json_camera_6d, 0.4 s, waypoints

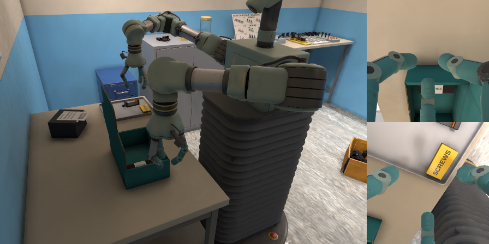R -219 -181 1207, -3 87 49, 94 -15 32, 74, tips 0 -45 147, 39 23 146, -39 22 147. L -49 102 697, -3 87 50, -57 40 -72, 29, tips 0 23 146, 19 -12 146, -20 -11 146. Base. Camera 602, 3 -87 -50
{"right": {"position": [-0.219, -0.181, 1.207], "rotation": [-0.353, -0.468, 0.810, 0.935, -0.153, 0.319], "gripper": 0.074, "thumb": [0.000, -0.045, 0.147], "index": [0.039, 0.023, 0.146], "middle": [-0.039, 0.022, 0.147]}, "left": {"position": [-0.049, 0.102, 0.697], "rotation": [0.821, 0.306, -0.482, -0.570, 0.396, -0.720], "gripper": 0.029, "thumb": [0.000, 0.023, 0.146], "index": [0.019, -0.012, 0.146], "middle": [-0.020, -0.011, 0.146]}, "base": [0.000, 0.000, 0.000]}

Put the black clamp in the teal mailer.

{"right": {"position": [-0.237, -0.169, 1.320], "rotation": [-0.554, -0.428, 0.714, 0.832, -0.258, 0.491], "gripper": 0.074, "thumb": [0.000, -0.045, 0.147], "index": [0.040, 0.023, 0.146], "middle": [-0.039, 0.022, 0.147]}, "left": {"position": [-0.049, 0.102, 0.697], "rotation": [0.821, 0.306, -0.482, -0.570, 0.396, -0.720], "gripper": 0.030, "thumb": [0.000, 0.023, 0.146], "index": [0.020, -0.012, 0.146], "middle": [-0.020, -0.011, 0.146]}, "base": [0.000, 0.000, 0.000]}
